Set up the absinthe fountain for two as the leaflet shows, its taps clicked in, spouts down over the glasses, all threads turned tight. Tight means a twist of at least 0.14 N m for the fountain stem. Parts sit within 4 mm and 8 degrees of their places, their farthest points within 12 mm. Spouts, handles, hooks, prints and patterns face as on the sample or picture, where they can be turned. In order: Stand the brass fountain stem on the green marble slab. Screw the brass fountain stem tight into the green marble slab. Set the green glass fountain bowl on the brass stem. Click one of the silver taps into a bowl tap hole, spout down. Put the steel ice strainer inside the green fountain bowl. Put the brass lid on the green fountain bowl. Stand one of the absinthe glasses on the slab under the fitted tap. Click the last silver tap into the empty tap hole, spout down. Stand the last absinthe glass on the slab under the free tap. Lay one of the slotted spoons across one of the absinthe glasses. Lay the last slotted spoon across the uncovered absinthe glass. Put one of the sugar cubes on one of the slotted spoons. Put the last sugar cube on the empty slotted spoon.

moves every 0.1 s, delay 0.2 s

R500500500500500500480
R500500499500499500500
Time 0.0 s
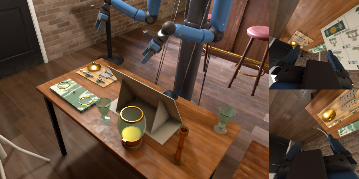C536 R432639626459590486532500405094e530612620 L514645525444583505489499401094e622612545

R500500498501497500500
R499500495503494501500
R499500491505490501500
R498500489506487501500
R497500487506485501500
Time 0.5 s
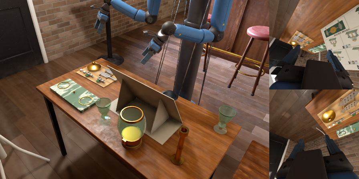C536 R432639624459590486539503408074e530612620 L514645525444583505489499401094e622612545

R498500486507483501500
R498500485508483501500
R497500486507483501500
R497500486507483501500
R497500485507483501500
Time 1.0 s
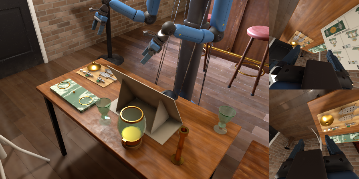C536 R430640616462592487564516425074e529612619 L514645525444583505489499401094e622612545

R498500485507483502500
R498500486507483502500
R498500486507483501500
R497500486507484501500
R497500486508484501500
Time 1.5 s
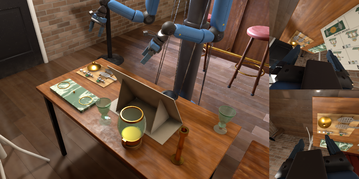C536 R429640608464592487584527453074e526611618 L514645525444583505489499401094e622612545

R497500486508483501500
R497500486507483501500
R498500485507483501500
R498500485507483501500
R497500486507483502500
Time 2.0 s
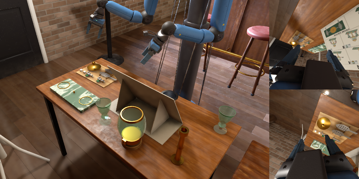C536 R427640600466593490593533486074e523611616 L514645525444583505489499401094e622612545

R497500486507483502500
R497500486507483501500
R497500486507483501500
R497500486507484501500
R498500486507484501500
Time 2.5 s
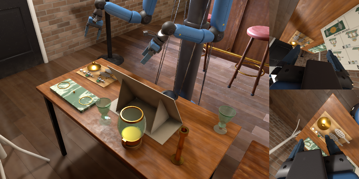C536 R426640592466594492591535522074e520610614 L514645525444583505489499401094e622612545

R498500486507483501500
R497500486507483501500
R497500486508483501500
R497500486508483502500
R497500486507483502500
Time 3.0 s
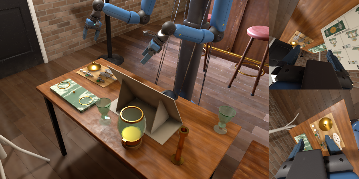C536 R424641584467594494578531554074e517609612 L514645525444583505489499401094e622612545

R497500486507483501500
R497500486507483501500
R497500486507484501500
R497500485507484501500
R497500486507483501500
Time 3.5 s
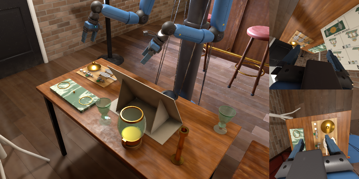C536 R422641577466594497555523580074e514608608 L514645525444583505489499401094e622612545

R497500486507483501500
R497499486507483502500
R497500486507483502500
R497500486508483501500
R497500487507485501500
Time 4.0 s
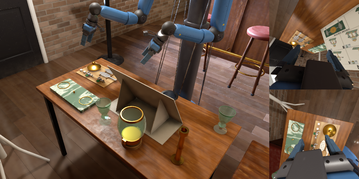C536 R421641569464593498525512596074e511607605 L514645525444583505489499401094e622612545

R498499488506487501500
R499500491504490501500
R499500494502493501500
R499499498501496500500
R500499500
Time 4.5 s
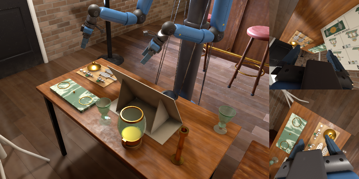C536 R419641562463593500501501600074e509605601 L514645525444583505489499401094e622612545

hold
R500500500
hold
B501501503
B503504512
B506509523
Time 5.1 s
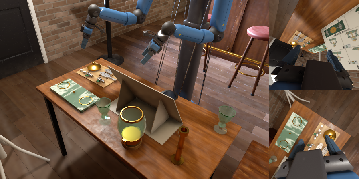C536 R419641562463593499498500600074e509605601 L514645525444583505489499401094e622612545

B510513535
B513517545
B515521554
B516524562
B518527568
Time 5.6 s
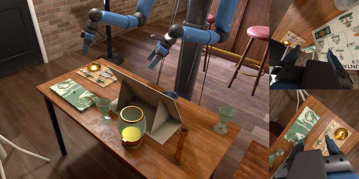C536 R426641533463593494486500599074e509605586 L525645508444583498502499400094e628612542

B518528573
B519529576
B519529576
B519529575
B518528573
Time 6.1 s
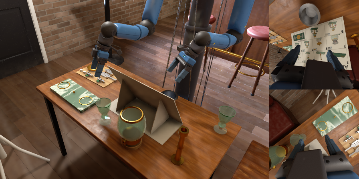C536 R454641472466593485460500591074e520605547 L556645476447583483529499404094e646612536

B518526568
B516523561
B514520553
B511516544
B509513535
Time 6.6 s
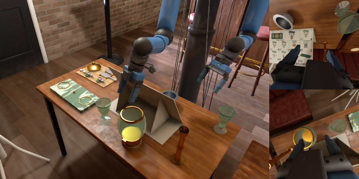C536 R495641424471593477437500578074e540605512 L593646453453583470553499415094e665612535

B506508524
B504504512
R498500501500500500500
hold
hold
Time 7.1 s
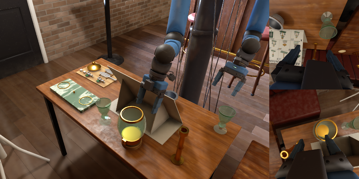C536 R514641409473593474430500572074e551605500 L608645448456583465561499420094e672612537

hold
hold
R502499499
R506500498500499500500
R511500496500498500500
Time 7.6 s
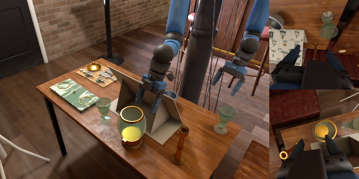C536 R513641410473593474430500572074e551605499 L608645448456583465561499420094e672612537

R521499493500495500500
R533497490500493500500
R543496487500491500500
R549495485500490500500
R551495484500489500500
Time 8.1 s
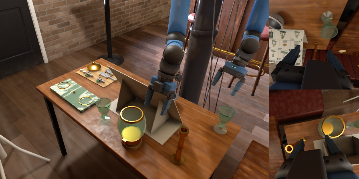C536 R525640406475593472424500565074e554605499 L607645448456583465561499420094e672612537

R549497484500489500500
R541504485500491499500
R531510486499493499500
R518512491500495499500
R506511495500497500500
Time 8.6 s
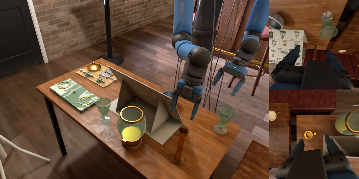C536 R550640397481593468414500550074e561604495 L608645448456583465561499420094e672612537

R501506498499498500500
hold
hold
hold
R500500500
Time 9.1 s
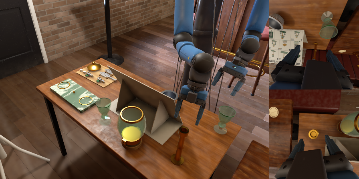C536 R553644395483593466411500546074e562603494 L608645448456583465561499420094e672612537

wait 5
R499499500
hold
hold
hold
R499505498
R498512496
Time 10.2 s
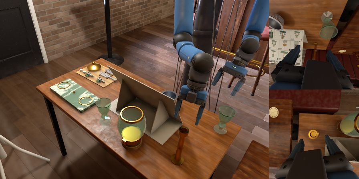C536 R553644395483593466411500546074e562603494 L608645448456583465561499420094e672612537

R496520492501500500500
R495526489
R495527490
R496523492
R497515494
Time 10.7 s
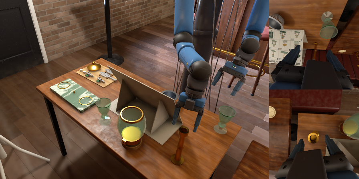C536 R551652392483593467411500546074e562602491 L608645448456583465561499420094e672612537

R498510497
hold
hold
R500500500
R500500500500500500460
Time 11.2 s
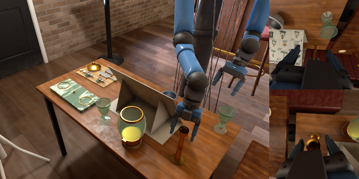C536 R550661389483593467411500546074e561600488 L608645448456583465561499420094e672612537

R500499500500500500460
R500499500500500500460
hold
hold
R500500500500500500466
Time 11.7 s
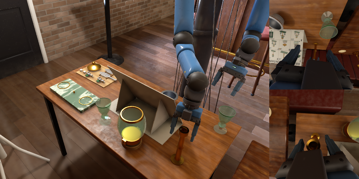C536 R550661389483593467411500546074e561600488 L608645448456583465561499420094e672612537

hold
hold
hold
hold
hold
